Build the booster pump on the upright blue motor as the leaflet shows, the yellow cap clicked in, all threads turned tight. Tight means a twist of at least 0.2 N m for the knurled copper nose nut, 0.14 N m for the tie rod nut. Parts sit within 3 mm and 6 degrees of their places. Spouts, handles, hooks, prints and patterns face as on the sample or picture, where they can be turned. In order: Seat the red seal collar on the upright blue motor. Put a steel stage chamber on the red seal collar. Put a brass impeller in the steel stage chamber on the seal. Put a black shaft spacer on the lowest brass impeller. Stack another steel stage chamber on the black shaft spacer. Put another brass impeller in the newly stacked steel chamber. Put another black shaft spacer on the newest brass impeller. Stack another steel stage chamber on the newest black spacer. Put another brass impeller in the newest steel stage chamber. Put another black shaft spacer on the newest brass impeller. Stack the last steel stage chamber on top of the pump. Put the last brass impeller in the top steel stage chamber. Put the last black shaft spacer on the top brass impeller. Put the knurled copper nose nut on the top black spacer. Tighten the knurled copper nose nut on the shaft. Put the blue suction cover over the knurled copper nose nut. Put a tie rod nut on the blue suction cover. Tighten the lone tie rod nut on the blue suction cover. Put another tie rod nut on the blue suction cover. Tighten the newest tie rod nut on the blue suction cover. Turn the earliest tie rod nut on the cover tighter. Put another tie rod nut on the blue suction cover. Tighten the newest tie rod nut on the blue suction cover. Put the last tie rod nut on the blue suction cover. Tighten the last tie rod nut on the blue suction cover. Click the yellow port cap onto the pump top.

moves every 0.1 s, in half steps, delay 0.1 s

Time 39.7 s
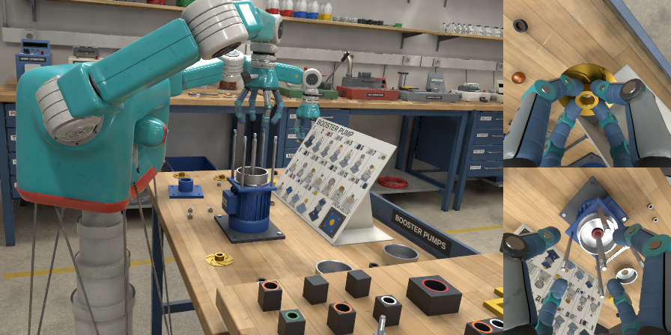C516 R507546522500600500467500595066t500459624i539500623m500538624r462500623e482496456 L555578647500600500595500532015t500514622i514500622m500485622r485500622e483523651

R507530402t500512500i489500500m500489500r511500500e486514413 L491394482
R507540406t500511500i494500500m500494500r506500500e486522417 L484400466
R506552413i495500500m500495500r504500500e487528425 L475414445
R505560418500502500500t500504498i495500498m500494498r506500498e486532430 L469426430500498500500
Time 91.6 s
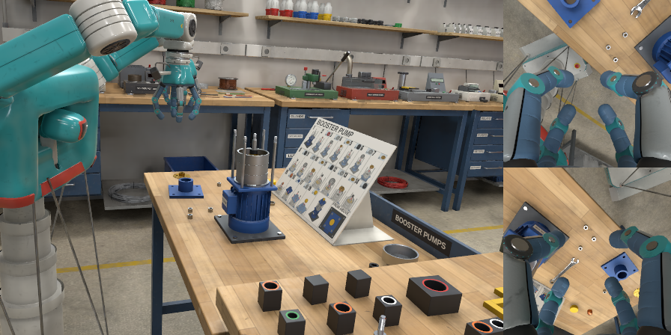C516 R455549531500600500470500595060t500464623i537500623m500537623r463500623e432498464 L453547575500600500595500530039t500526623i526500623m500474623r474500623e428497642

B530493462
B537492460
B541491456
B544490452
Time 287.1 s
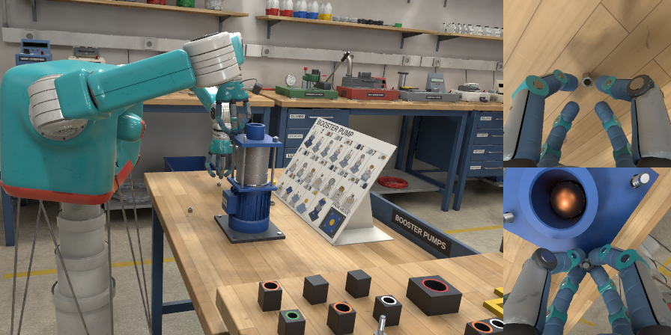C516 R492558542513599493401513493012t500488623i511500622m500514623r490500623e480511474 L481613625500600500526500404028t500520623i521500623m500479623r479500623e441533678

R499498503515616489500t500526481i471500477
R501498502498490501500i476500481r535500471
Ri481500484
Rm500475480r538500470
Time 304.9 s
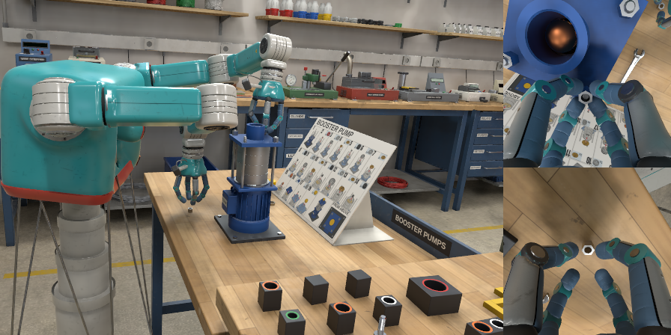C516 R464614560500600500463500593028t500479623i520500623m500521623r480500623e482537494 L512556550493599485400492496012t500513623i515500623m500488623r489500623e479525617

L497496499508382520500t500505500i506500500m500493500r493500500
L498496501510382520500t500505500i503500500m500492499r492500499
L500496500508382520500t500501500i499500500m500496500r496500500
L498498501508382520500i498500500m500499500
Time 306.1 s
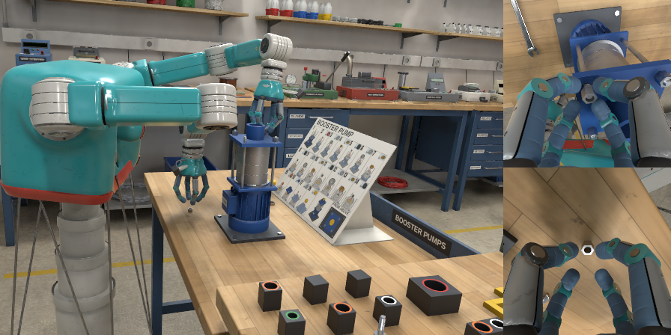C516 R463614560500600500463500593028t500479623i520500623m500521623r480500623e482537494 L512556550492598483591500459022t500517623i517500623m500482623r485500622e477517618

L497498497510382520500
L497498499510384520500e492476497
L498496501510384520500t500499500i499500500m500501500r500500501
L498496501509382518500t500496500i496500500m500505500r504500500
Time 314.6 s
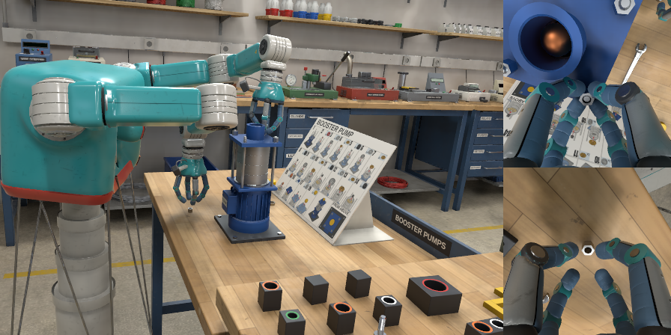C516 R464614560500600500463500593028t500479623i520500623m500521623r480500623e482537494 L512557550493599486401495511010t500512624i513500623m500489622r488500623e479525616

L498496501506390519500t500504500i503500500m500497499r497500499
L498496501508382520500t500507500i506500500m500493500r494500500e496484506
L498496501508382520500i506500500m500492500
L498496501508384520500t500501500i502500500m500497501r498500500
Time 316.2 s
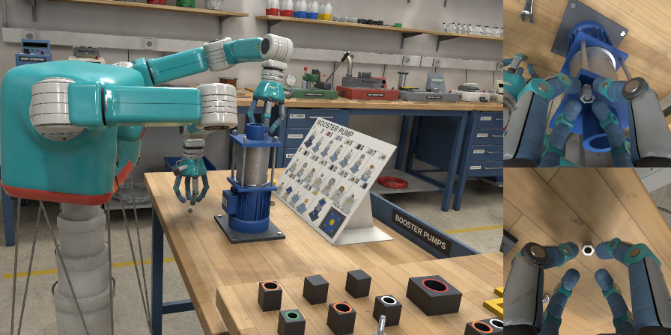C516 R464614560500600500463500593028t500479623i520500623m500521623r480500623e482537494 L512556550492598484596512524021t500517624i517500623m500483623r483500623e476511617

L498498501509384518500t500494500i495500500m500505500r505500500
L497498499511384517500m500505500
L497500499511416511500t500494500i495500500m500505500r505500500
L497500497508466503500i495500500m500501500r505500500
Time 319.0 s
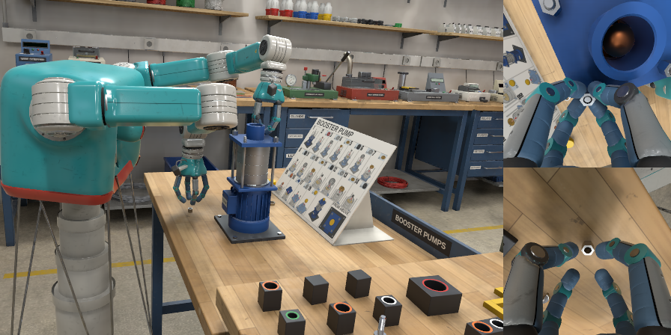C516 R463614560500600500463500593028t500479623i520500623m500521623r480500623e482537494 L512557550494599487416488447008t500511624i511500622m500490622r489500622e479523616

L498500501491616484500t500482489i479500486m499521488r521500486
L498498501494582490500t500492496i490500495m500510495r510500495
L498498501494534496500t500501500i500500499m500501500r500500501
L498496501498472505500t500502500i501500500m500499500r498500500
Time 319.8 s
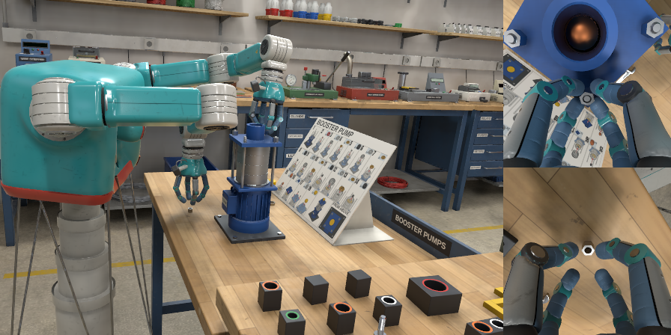C516 R464614560500600500463500593028t500479623i520500623m500521623r480500623e482537494 L512557550492598484407487464015t500514624i513500623m500486623r486500622e479524617

L498496501508382520500t500502500i502500501m500496501r498500501
L498496501510382520500i500500501m500500501
L497496499510384520500
L499498498510384520500t500499500
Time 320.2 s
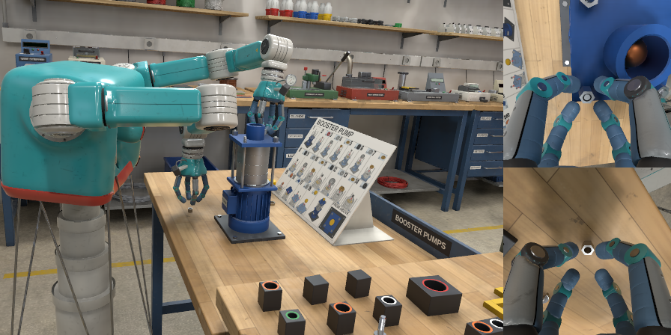C516 R463614560500600500463500593028t500479623i520500623m500521623r480500623e482537494 L512556550492598484471482406025t500518623i518500623m500480623r482500623e478520618

L498498501510382520500
L498496501509384518500m500501500
L498496501509384518500
L497496499508382520500
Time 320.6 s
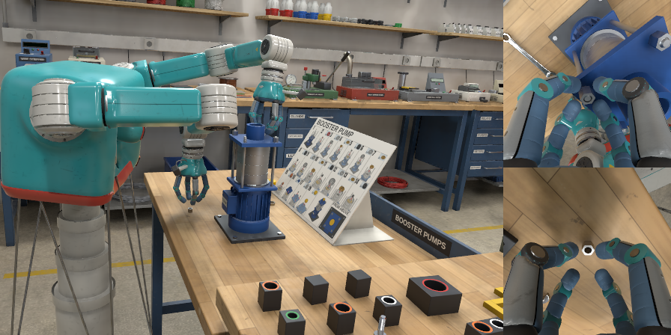C516 R464614560500600500463500593028t500479623i520500623m500521623r480500623e482537494 L512556550492598484556491417022t500517623i517500623m500482623r482500623e477517618

L497498499508382520500
L498498496510384520500
L498498496510384520500r497500501
L497498499510382520500
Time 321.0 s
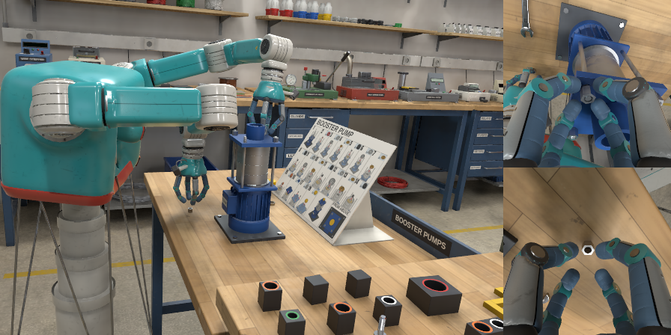C516 R464614560500600500463500593028t500479623i520500623m500521623r480500623e482537494 L512556550492598483600508501021t500517623i517500623m500483623r484500623e476512618

L498496501510382520500t500498500i498500500m500501500r501500500
L498498501510382520500t500495500i495500500m500505500r505500500
L498500501511384517500t500495500i495500500e491472493
L498502501511418511500t500495500i495500500m500505500r505500500
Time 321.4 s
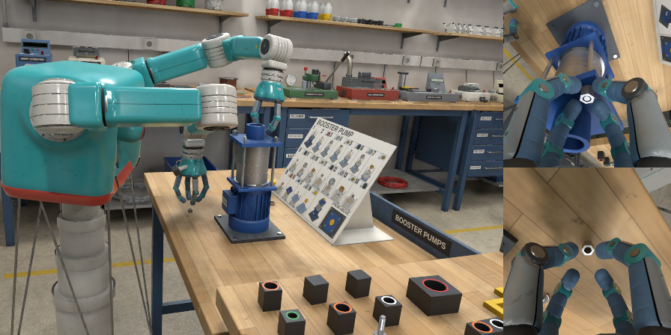C516 R463614560500600500463500593028t500479623i520500623m500521623r480500623e482537494 L512556550492598484569517570019t500516623i516500623m500484623r484500623e475509617

L498500496506464504500t500495500i494500500m500499500r505500500
Lt500499500i494500500r501500500
L499502498502500499500t500498499i497500499m500501499r502500499
Lt500491495i488500493m500512494r512500493
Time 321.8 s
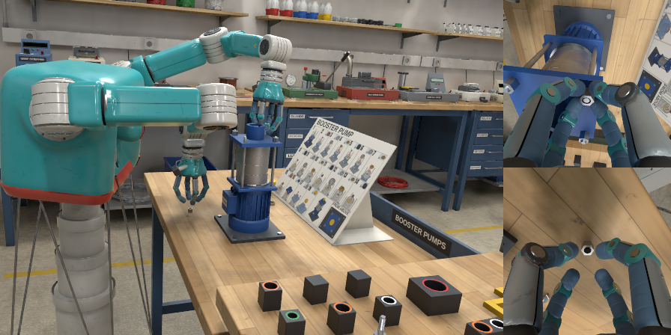C516 R463614560500600500463500593028t500479623i520500623m500521623r480500623e482537494 L512557550493599486537516592012t500512624i511500625m500487623r487500624e474506616

Lt500485491i479500486m500521488r521500487
Lt500481488i474500481m500526483r526500482
L499500498501512497500i475500482r525500483
L499500498497556493500m500524484
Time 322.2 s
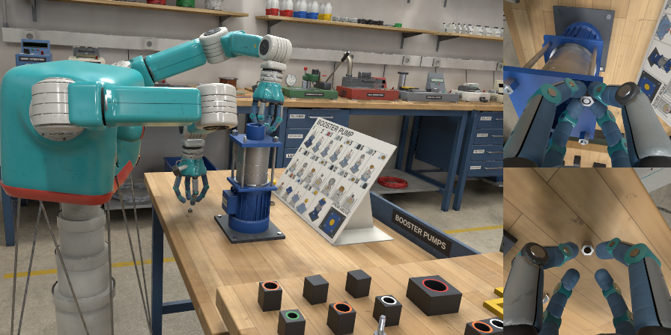C516 R463614560500600500463500593028t500479623i520500623m500521623r480500623e482537494 L512557550493599486538515591008t500510623i510500623m500488622r489500622e474506616

L497500499494598485500t500483489r524500484
L497500499493616483500
L497500499493618483500
L497500497491618484500
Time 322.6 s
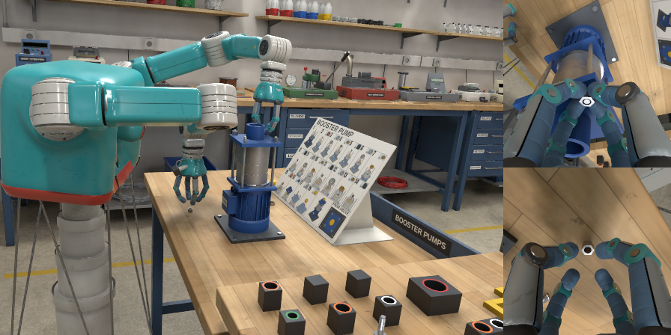C516 R463614560500600500463500593028t500479623i520500623m500521623r480500623e482537494 L512557550494599487589512545008t500510623i510500623m500489622r489500623e475510617

L497500497491620484500
L497500497491620484500
L497498497491620482500
L496498500491618482500
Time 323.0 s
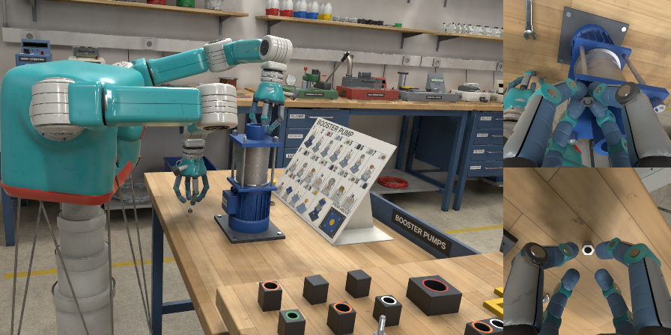C516 R464614560500600500463500593028t500479623i520500623m500521623r480500623e482537494 L512557550493599487595502469008t500510623i509500622m500489622r488500623e477514617

L495500498491618484500i477499484m500523485r526499482
L495498498493620483500
L496498500491620482500
L496498500491620482500
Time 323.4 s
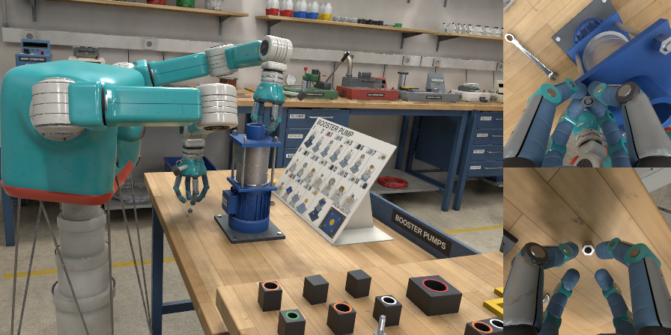C516 R464614560500600500463500593028t500479623i520500623m500521623r480500623e482537494 L512557550494599487537490408008t500511623i509500622m500490621r488500623e478518617

L496498500491620484500
L496498500493620483500m499522487
L496498502491618482500
L496498502491618482500
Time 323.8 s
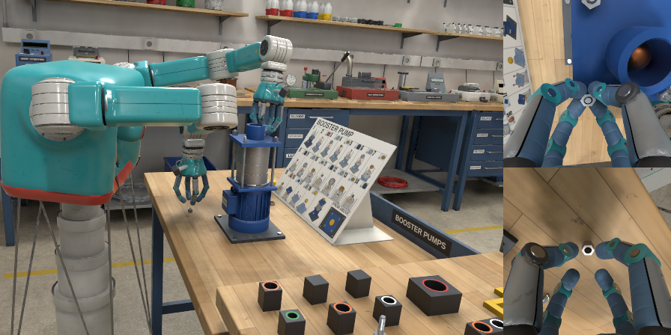C516 R464614560500600500463500593028t500479623i520500623m500521623r480500623e482537494 L512557550493599487450485415008t500511623i510500623m500490621r489500623e479521616

L496498502491616484500
L498498501491618484500i475500482m499522486r524500483
L498498501492608486500t500487492i482500488m499516491r518500489
L498498501494564492500t500496498i494500497m500505498r505500498
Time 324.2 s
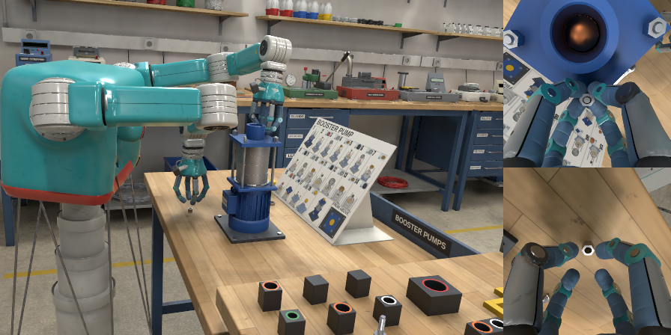C516 R464614560500600500463500593028t500479623i520500623m500521623r480500623e482537494 L512557550493599486401491486008t500511623i510500623m500489622r489500622e479524616

L498496501497510499500t500501500i501500500m500499500r499500500
L498494501499450509500t500502500i502500500m500498500r498500500
L498492501502404516500t500503500i503500500m500497500r497500500
L498492501506386519500t500504499i505500499m500497499r496500500
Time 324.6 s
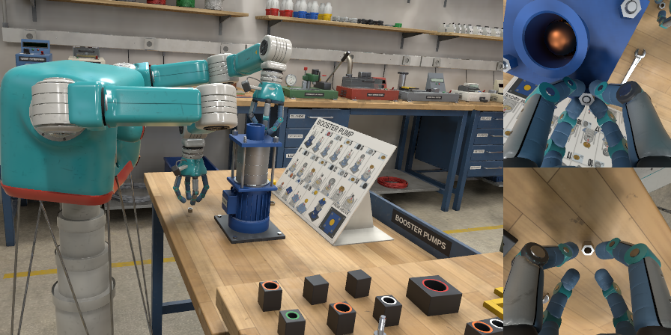C516 R463614560500600500463500593028t500479623i520500623m500521623r480500623e482537494 L512557550493599485400492498013t500513624i512500624m500487623r488500623e479524617

L497494499508382520500t500507499i507500499m500493500r493500500e495480504
L497496499508382520500t500505500m500495501
L500498500510384520500t500501500i501500500m500499501r498500500
L498498501510384520500r501500501
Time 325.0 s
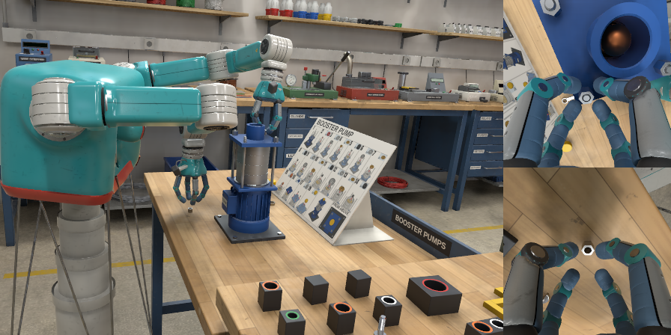C516 R463614560500600500463500593028t500479623i520500623m500521623r480500623e482537494 L512556550492598484439482422024t500518623i518500623m500482622r482500622e478521618

L497498499510384520500
L497496499508382520500
L498496501508382520500
L498496501510384520500
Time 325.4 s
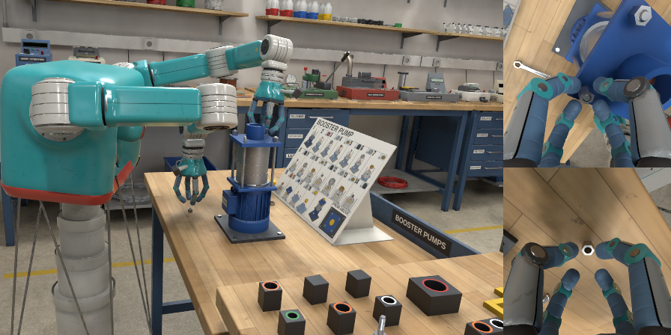C516 R463614560500600500463500593028t500479623i520500623m500521623r480500623e482537494 L512556550492598483534487407021t500517623i517500623m500483623r483500623e477517618

L497498499510384520500
L497498499510382520500
L499496498509382518500r498500500
L498498496510384520500
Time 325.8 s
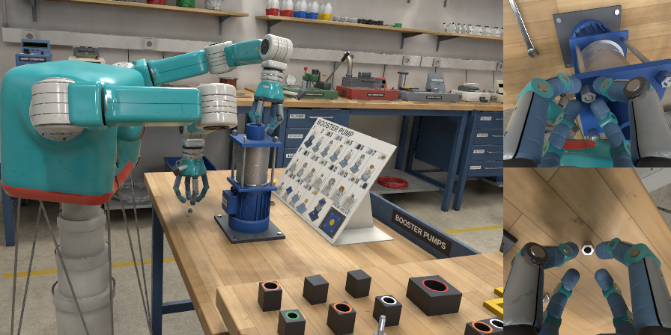C516 R463614560500600500463500593028t500479623i520500623m500521623r480500623e482537494 L512556550492598483590500457021t500517623i517500623m500483623r486500623e477515618

L497498497510384520500r496500500e492478497
L498496501510384520500r499500500
L498496501510382520500t500496500i496500500m500504500r504500500
L498500501511382517500
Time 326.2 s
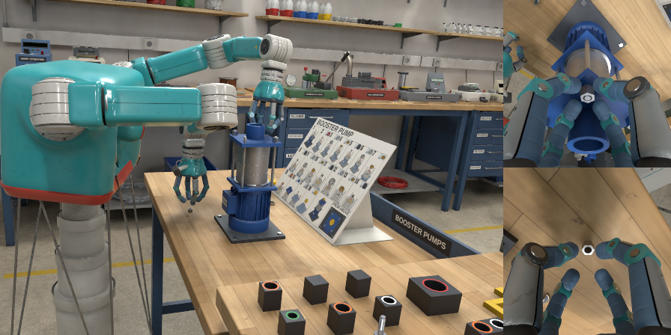C516 R464614560500600500463500593028t500479623i520500623m500521623r480500623e482537494 L512556550492598484590514542021t500517623i517500623m500483623r482500623e475510617

L498502501511394515500t500496500i496500500m500505500
L499502498507436508500t500496500i495500500m500504500r505500500
Lt500496500i495500500m500499500r505500500
Lt500499500i495500500r500500499
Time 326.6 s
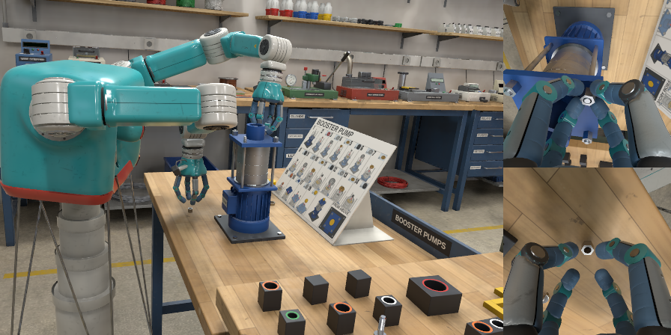C516 R463614560500600500463500593028t500479623i520500623m500521623r480500623e482537494 L512557550493599485539516591012t500513623i513500623m500487623r486500623e474506616

L499502498502500499500t500501500i497500500r499500500
Lt500493496i490500494m500512494r512500494
Lt500486492i481500487m500520488r522500488
L499502498501512497500t500482489i475500482m500526483r527500483
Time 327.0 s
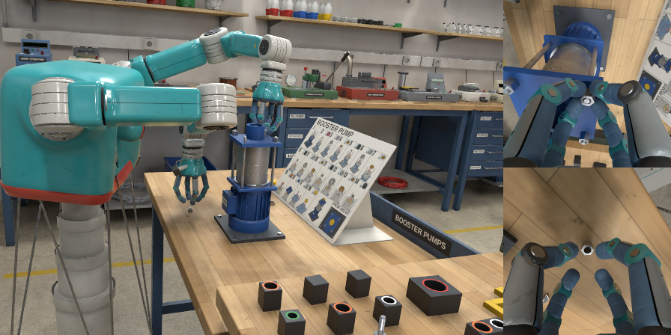C516 R463614560500600500463500593028t500479623i520500623m500521623r480500623e482537494 L512557550493599486537516592010t500512623i510500623m500488623r488500623e474506616

L499500498499556492500i476500483
L499500498494598485500r525500483
L499500498491616484500i477500484
L499500498492620481500
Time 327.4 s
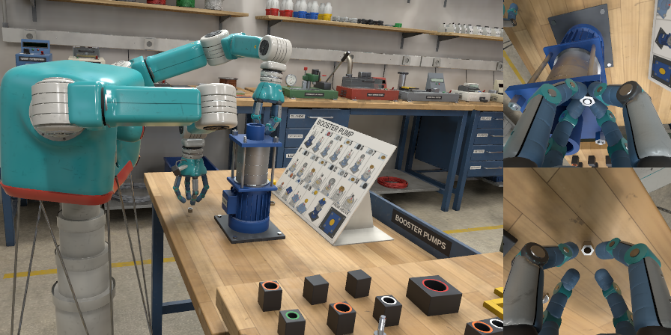C516 R463614560500600500463500593028t500479623i520500623m500521623r480500623e482537494 L512557550493599486569515571009t500511622i509500622m500489622r488500623e475508617

L499498498492618481500
L498498496493618483500
L498498496491618484500i479500485r526500482
L497498497491618482500
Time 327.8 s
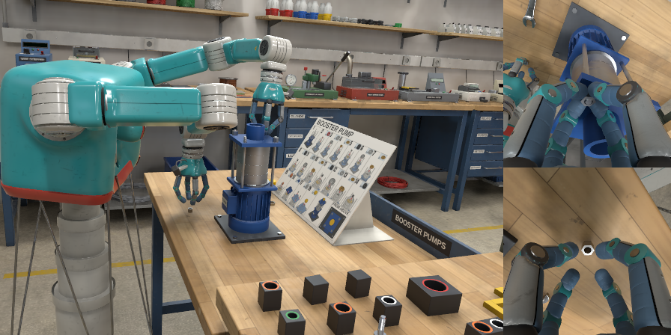C516 R464614560500600500463500593028t500479623i520500623m500521623r480500623e482537494 L512557550493599487598504480008t500511622i508500622m500489622r488500623e477514617

L497498497491618482500
L497498497493618483500
L495498498491620484500i480500487m500523485
L495498498491620482500e504512500
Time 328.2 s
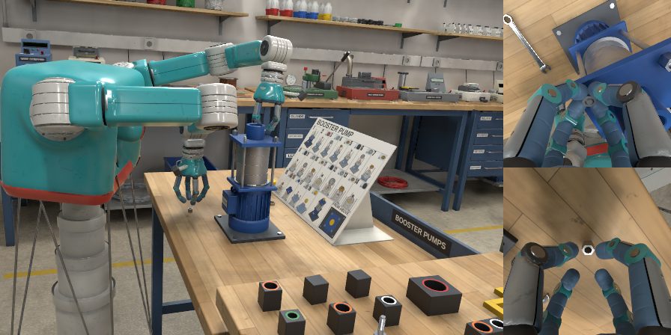C516 R464614560500600500463500593028t500479623i520500623m500521623r480500623e482537494 L512557550494599487547491412008t500511622i508500622m500490621r488500623e478518617

L493498499491620482500
L493498499493618483500
L494498500493618483500
L494498500491618484500
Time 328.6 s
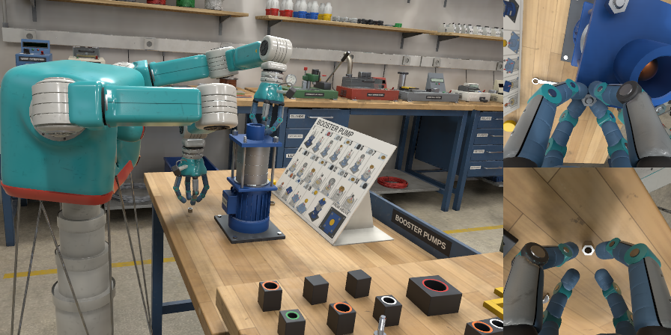C516 R464614560500600500463500593028t500479623i520500623m500521623r480500623e482537494 L512557550494599487471485405008t500511623i509500622m500490622r488500623e478519617

L494498502491618484500
L496498502491620484500
L496498502491620484500
L497498503492606486500t500487493i484500491m500517491r519500489
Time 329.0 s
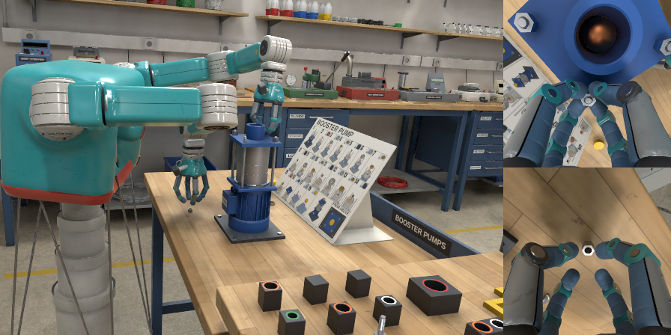C516 R463614560500600500463500593028t500479623i520500623m500521623r480500623e482537494 L512557549494599487404490475008t500511623i509500623m500490622r488500623e479523616

L497498503494564492500t500496498i495500497m500505497r506500497
L499496503496512500500t500501500i501500500m500499500r499500500
L499494503499450509500t500502500i502500499m500499499r498500500
L499492503504404516500t500503499i503500499m500498499r497500500
